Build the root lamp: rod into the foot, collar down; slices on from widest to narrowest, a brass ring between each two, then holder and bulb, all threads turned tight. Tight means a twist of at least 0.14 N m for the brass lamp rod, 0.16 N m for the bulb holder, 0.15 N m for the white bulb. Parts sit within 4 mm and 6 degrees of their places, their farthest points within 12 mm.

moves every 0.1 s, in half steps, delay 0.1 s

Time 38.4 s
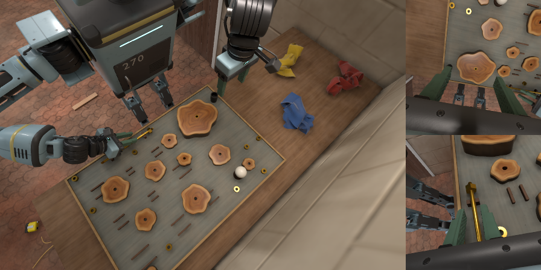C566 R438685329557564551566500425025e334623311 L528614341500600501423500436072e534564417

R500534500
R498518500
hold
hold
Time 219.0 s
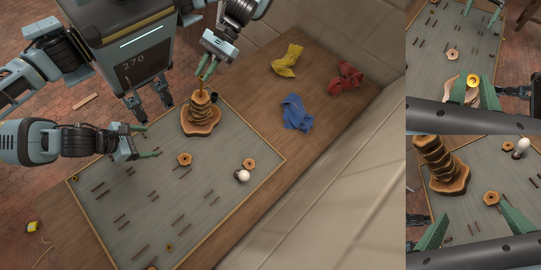C566 R465650311563571531545500411087e353610299 L505623356451571448427500569021e565594453

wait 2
L500500498
L500502498
L500508498
L502512500
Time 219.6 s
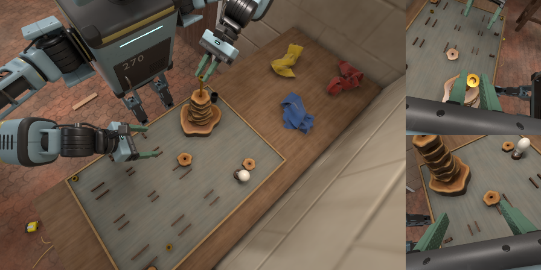C566 R465650311563571531545500411087e353610299 L505623356452571448427500569021e565594453

L502510500
L500506500
hold
hold
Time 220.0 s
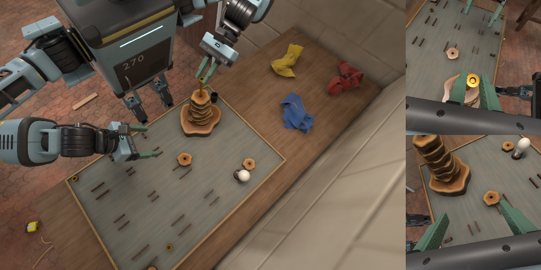C566 R465650311563571531545500411087e353610299 L506625356451571448427500569021e565595453

hold
L500502500
L500504500
L500510500
L500516500
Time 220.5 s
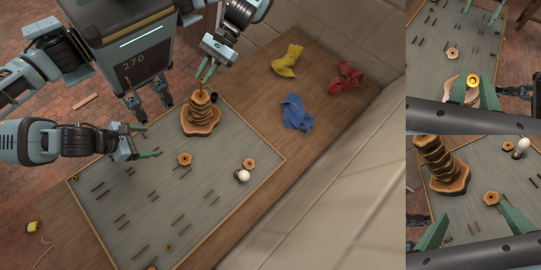C566 R465650311563571531545500411087e353610299 L505626356452571448427500569021e565595453

hold
L500504500
hold
hold
L500514500
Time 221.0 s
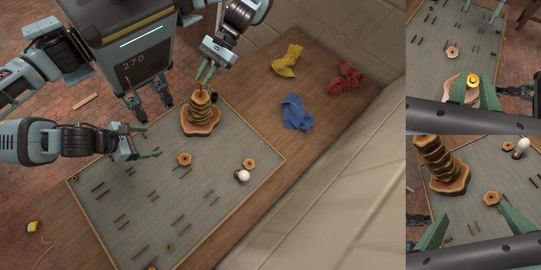C566 R465650311563571531545500411087e353610299 L505628356452571448427500569021e565596453

L500532500
L500548500e504514501
L500554500e503516497
L500554500e504516499
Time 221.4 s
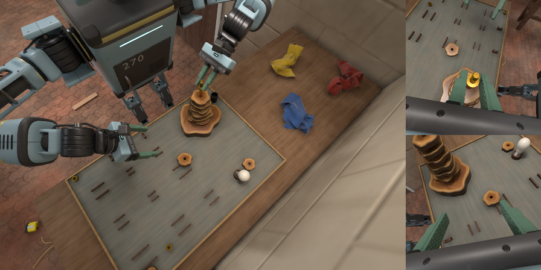C566 R465650311563571531545500411087e353610299 L505636356451571448427500569021e566598453

L500548500
L500534500
L500522500
L500510500
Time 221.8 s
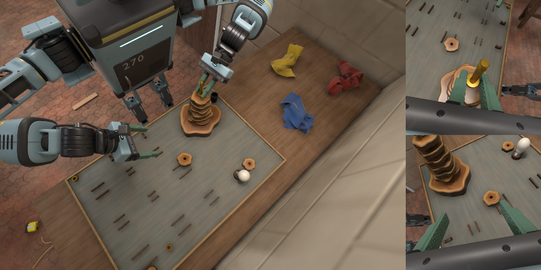C566 R465650311563571531545500411087e353610299 L505645356451571448427500569021e567602452

hold
hold
R515518495500500500517 L500502500502500500515
R531536491498496500500e534494485
R542550487494476507500
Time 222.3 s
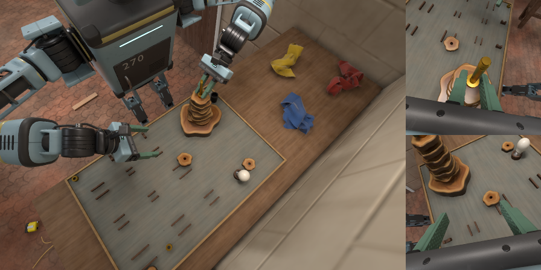C566 R467652311563571531545500411089e355610299 L505646356451571449427500569027e567602452

R549556485489456514500 L504496501
R555564484486442515500 L514482511
R555566484483438512500 L525468524
R550562487481442510500 L542466539498496500500
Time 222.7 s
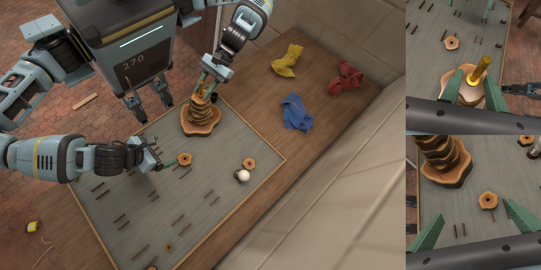C566 R477664308546578543569498428104e375610292 L506644357451571449427500569036e567602454

R544556488484450509500 L557472548500494500500
R535544490488466506500 L568492551500492500500
R527532492491482502500 L576514551500492500500e490526578
R514518493496492501500 L580526552500492500500e486528579
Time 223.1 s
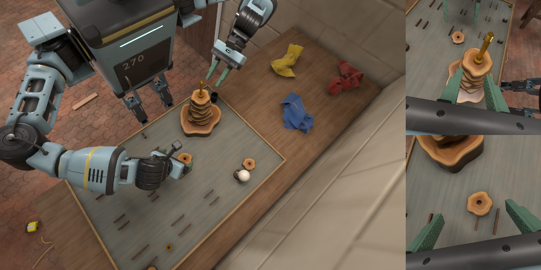C566 R487676305524585547591497459104e399615291 L518639366454571446424500565036e567606469

L581526550500490500500e483530572
R500500500 L581528550500490500500e481528565
L579526549500492500500
L575524546502492500500
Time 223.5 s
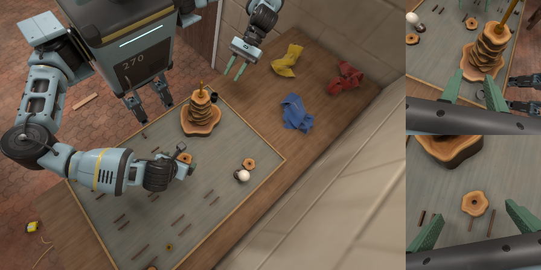C566 R489678304522586546592497462104e402615291 L536645378457570443420500560036e563612485

L567522540502492499500
L552516531500494498500
L538512523
L520506513
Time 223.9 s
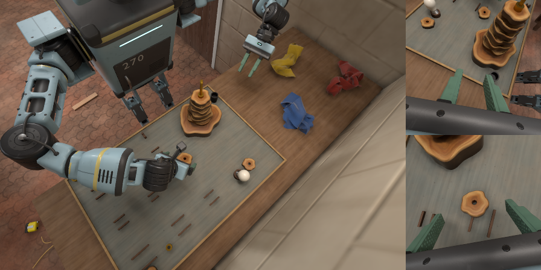C566 R489678304522586546592497462104e402615291 L551650387461571441417500556036e559616494

hold
L500500498
hold
hold
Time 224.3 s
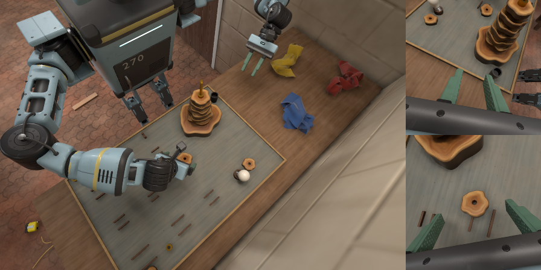C566 R489678304522586546592497462104e402615291 L553650388461571441417500556036e559616495

hold
R507514516502500500470
R514530530
R513546526502500500500
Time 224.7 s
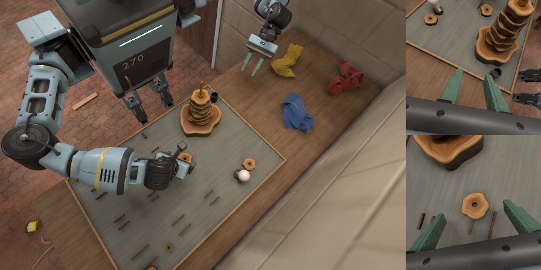C566 R490681307522586547592498462090e402616292 L553650388461571441417500556036e559616495

R507550514502500500500e516520502
R501546504
R500532500
R500516500
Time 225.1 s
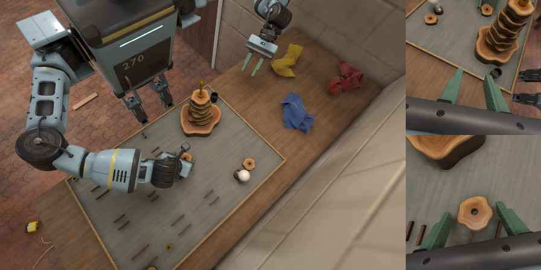C566 R491690309521585548592498462074e406621292 L553650388461571441417500556036e559617495

hold
hold
R500500500502500500460
R500500500502500500460
R500500500500500500460
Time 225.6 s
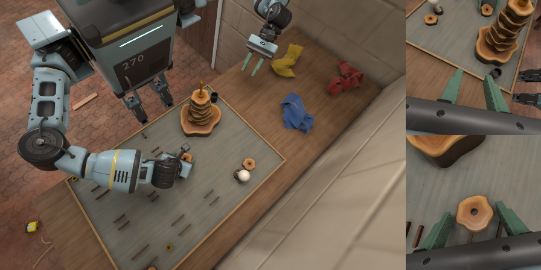C566 R491692309521585548592499462068e406622292 L553650388461571441417500556036e559616495

R500500500500500500490
R500500500500500500490
R500500500500500500490
R502496500
R501476502
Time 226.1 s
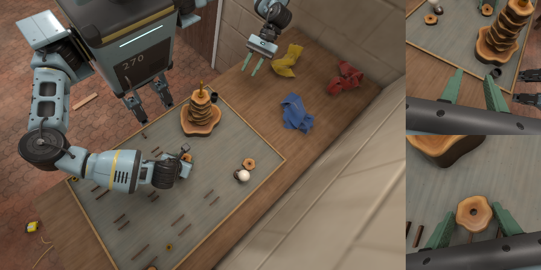C566 R491692309521585548592499462064e406622292 L553650388461571441417500556036e559616495

R501450504
R504430517502500499500
R509422533507500497500
R513416542509500498500e498462501
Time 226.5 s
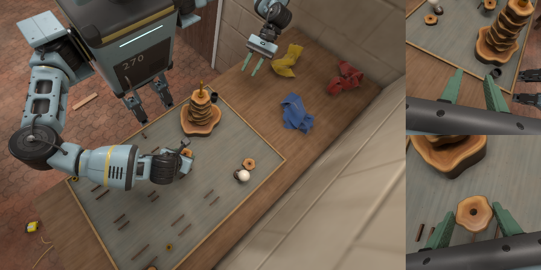C566 R492680312522584549592498462064e405618292 L553650388461571441417500556036e559616495

R514412546509500498500e503460503
R515412551509500498500e503462505
R515414551509500496500e507466506
R515414551507500496500e504464507
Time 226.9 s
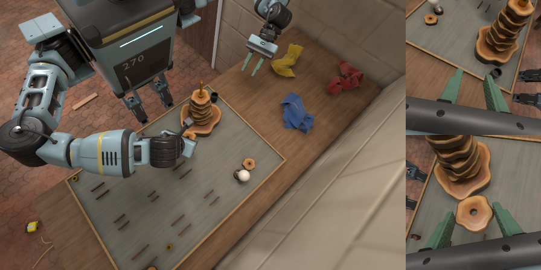C566 R495661322524581554592499461064e405609292 L553650388461571441417500556036e559617495

R515414551509502496500
R517412551509500498500
R515414549509500498500
R515412549509500496500
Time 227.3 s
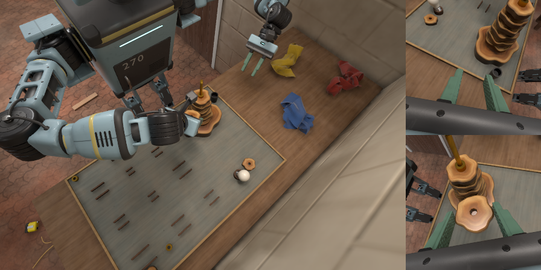C566 R498642334526577559592499461064e407602294 L553650388461571441417500556036e559616495

R515414551509500496500e515464514
R517422557507500496500e517462516
R520434564507500497500e523468518
R521462567e527478517
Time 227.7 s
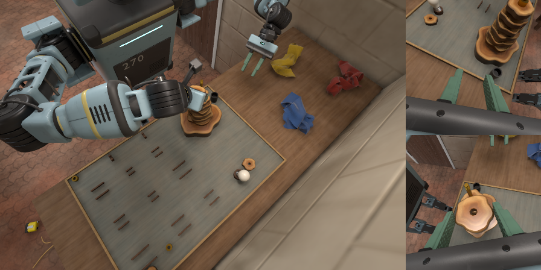C566 R502624346528572563592499461064e410594297 L553650388461571441417500556036e559617495

R520490562e527486515
R513510542e519494508
R506518520
R501516504
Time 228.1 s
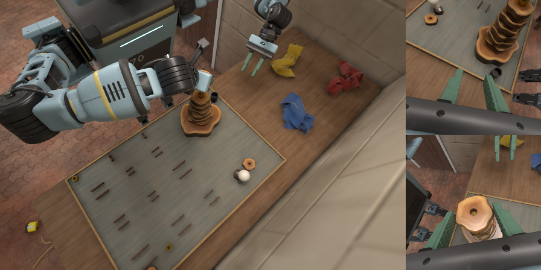C566 R506622357528572564592500461064e416590300 L554651388461571441417500556036e559617495

R500506500 L500498500
hold
hold
hold
hold
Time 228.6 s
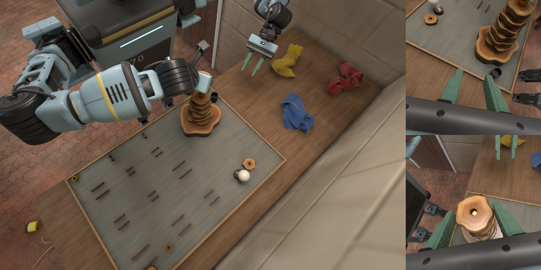C566 R506623357528572564592499461064e416591300 L554650388461571441417500556036e559617495

R502502500
R501504502
R501508502
R500510502
R500510500
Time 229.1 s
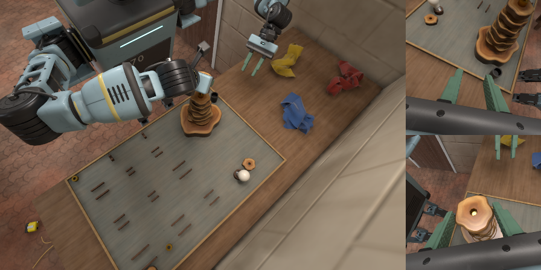C566 R506625358528571564592500461064e417591300 L554650388461571441417500555036e559617495

hold
R500502500
hold
hold
hold
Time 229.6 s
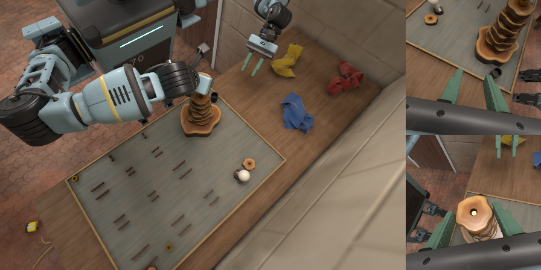C566 R506626358528572564592500461064e417592300 L553650388461571441417500556036e559617495

R500502500
R500504500
R500512500
R500516500
R500512500
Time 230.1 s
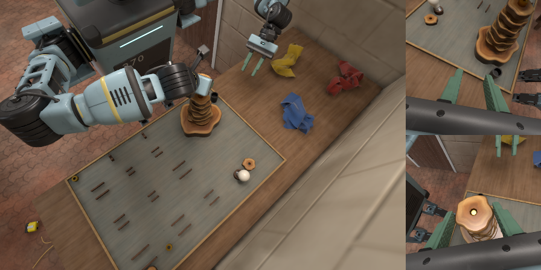C566 R506628358528572564592499461064e417593300 L553650388461571441417500556036e559617495

hold
hold
hold
R500518500
R500540500
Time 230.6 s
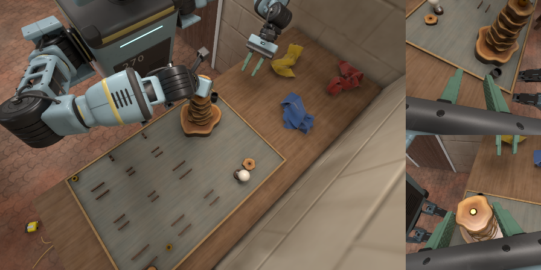C566 R506629358528571564592499461064e417593299 L553650388461571441417500556036e559617495

R500556498
R500558498
R500546500e499516496
R500532500
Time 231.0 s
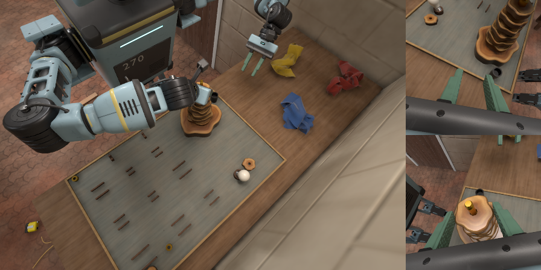C566 R506639358528571564592500461064e417599298 L553650388461571441417500556036e559617495

R500516500
hold
hold
hold
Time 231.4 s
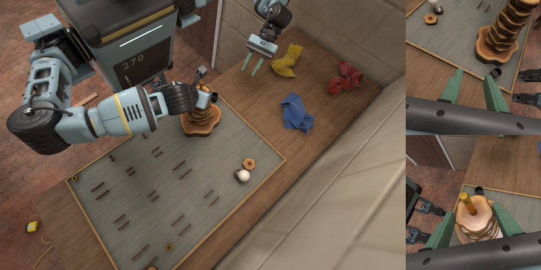C566 R506643358528571564592499461064e417600298 L553650388461571441417500556036e559616495

R500502500500500500515
hold
hold
hold
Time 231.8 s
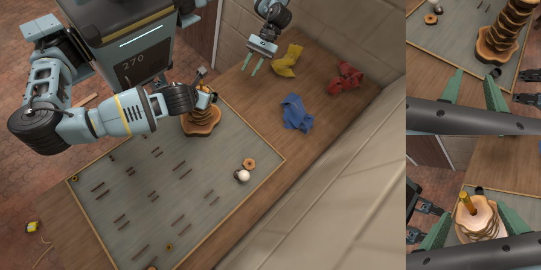C566 R506644358528571565592500461079e417601297 L553650388461571441417500556036e559616495

hold
hold
R496490491
R489472475500502500500
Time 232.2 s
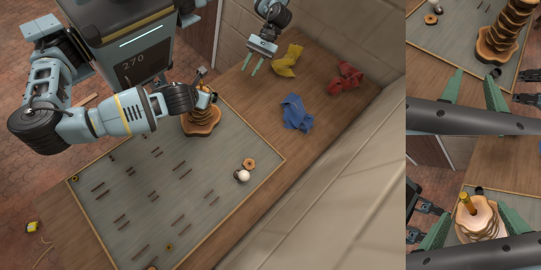C566 R506643358528571565592500461079e417600297 L553650388461571441417500556036e559616495

R482466453500510500500
R479474431500520500500
R476492416500528500500
R479518407500534500500e429500486
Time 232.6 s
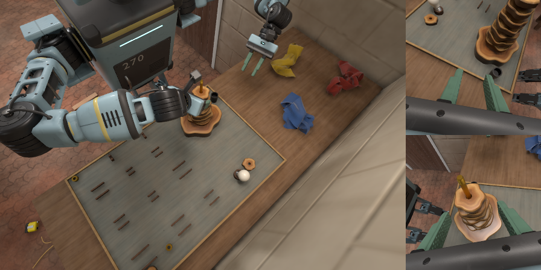C566 R502637346535571561587499451079e409599295 L553650388461571441417500556036e559616495

R481534403500536500500
R482538401500534500500
R482538401500534500500
R482540401500534500500
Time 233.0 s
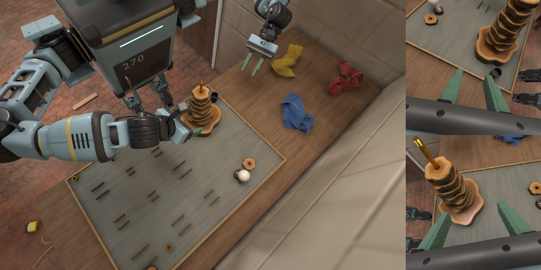C566 R498644324550571550571499430079e394601293 L554650388461571441417500555036e559617495

R480538401500536500500
R480538399500536500500e461512499
R482538401498534500500e467508501
R480538401498534500500
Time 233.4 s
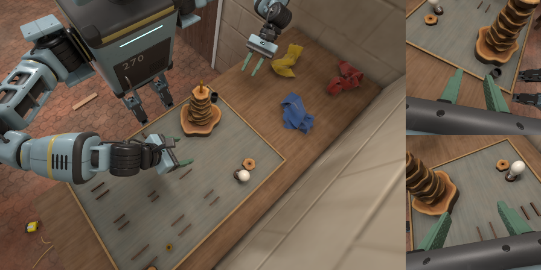C566 R493653302562571535550499413079e384605292 L553650388461571441417500555036e559617495

R480538399500536500500
R481538397500536500500
R480540399500536500500
R480540401500536500500
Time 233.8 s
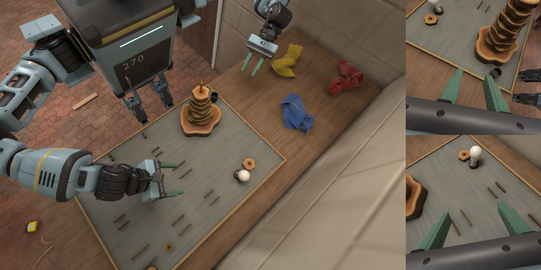C566 R489662280569571517525499403079e378608292 L553650388461571441417500555036e559617495

R480538401500536500500e502506499
R478538398500536500500
R480536399500534500500
R478540398500534502500
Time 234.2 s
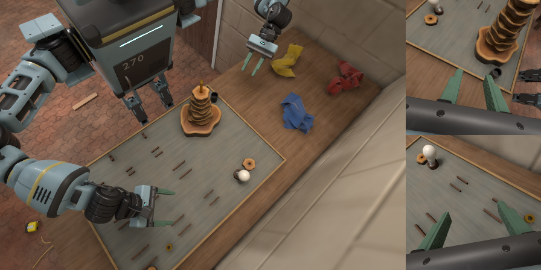C566 R484670257571571498498500400079e378611292 L553650388461571441417500555036e559617495

R481536403498534500500
R482534412498532500500
R483530424500526500500
R489522442500518500500
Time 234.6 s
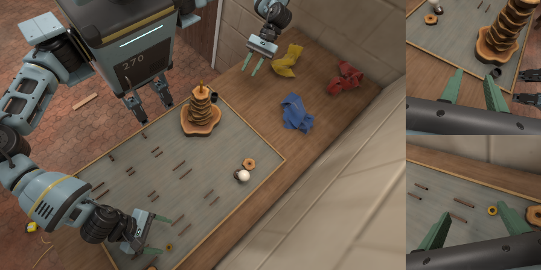C566 R480678237568571481474500404079e382615291 L553650388461571441417500555036e559617495

R494514464
R497504485
hold
hold
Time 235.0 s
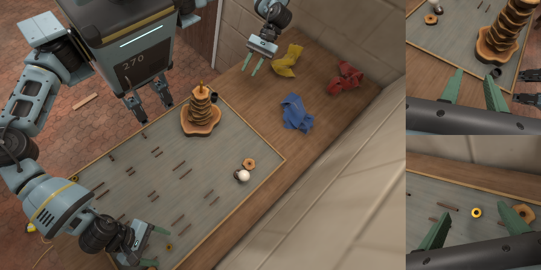C566 R478680230567571477469500405079e385619290 L554650388461571441417500556036e559617495

hold
R512512494500502500460
R523522491500502500460
R522530493500500500460
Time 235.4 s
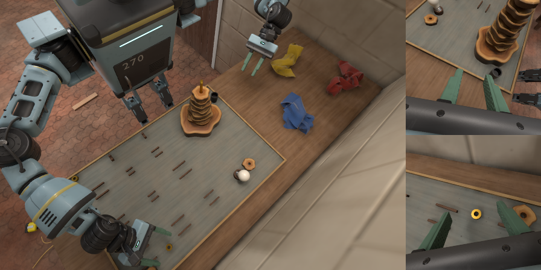C566 R480682230567571477468500405069e386619290 L553650388461571441417500555036e559617495

R515532495500500500470
R509536498
R504534499
R500532498
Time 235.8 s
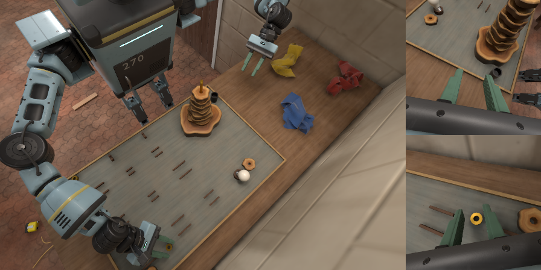C566 R483689229567571477468500405032e392624290 L553650388461571441417500556036e559617495

R500526500
R500514500
hold
hold
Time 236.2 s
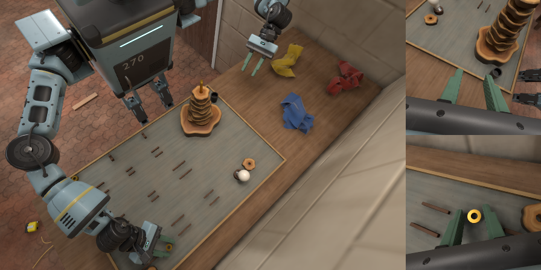C566 R483694229567571477468500405032e393628291 L553650388461571441417500556036e559617495

hold
R498500500500500500468
hold
R500500500
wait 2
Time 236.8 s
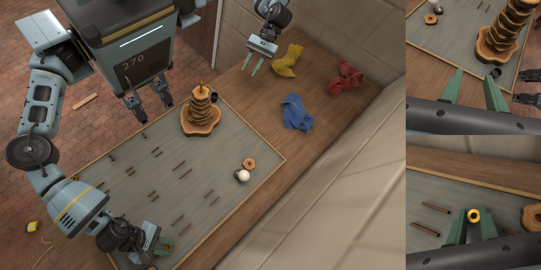C566 R483694229567571477468500405020e393628291 L553650388461571441417500556036e559617495

hold
R500496500
R501474504500498500500
R502448511
R507438541500490500500e476444497
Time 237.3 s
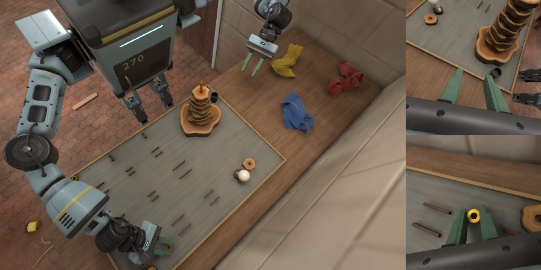C566 R483691229567571477468500405020e393627291 L554650388461571441417500556036e559617495

R514440573502482500500e467442501
R518442590502480500500
R519444597500480500500
R518446599500480500500
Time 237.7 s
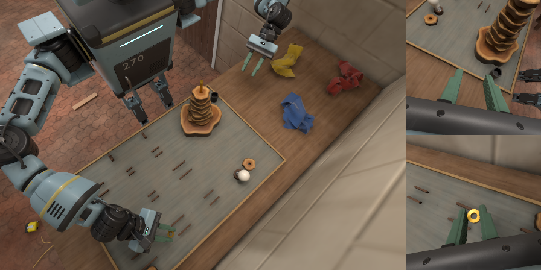C566 R486678242569571485478500402020e386615291 L553650388461571441417500556036e559617495

R518446599500478500500
R520446599502478500500
R520446599502480500500
R518446599500480500500
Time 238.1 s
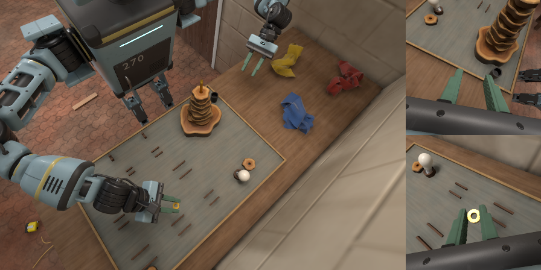C566 R490666264571571495494500400020e381605292 L553650388461571441417500556036e559617495

R518446599500478500500e502462509
R519446597500478500500
R518446599500478500500
R520446599502478500500
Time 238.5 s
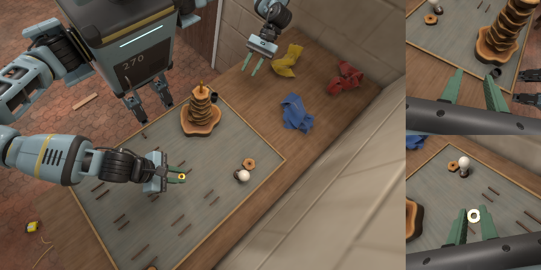C566 R494654286570571506510499400020e381597294 L553650388461571441417500556036e559617495

R520446599502480500500
R519446597500480500500
R518446599500478500500e520468511
R516446598502480500500e524464514
